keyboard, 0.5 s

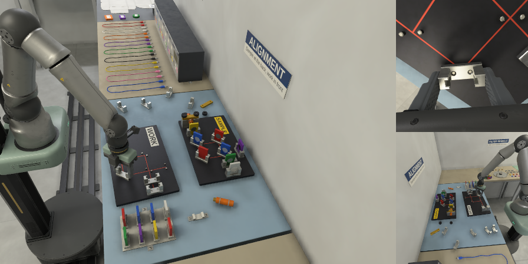R -225 825 671, 0 100 0, 90 0 -43, 57. Base. Camera 869, 4 67 74, 100 -7 0

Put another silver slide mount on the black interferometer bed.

> f1 w1 z13
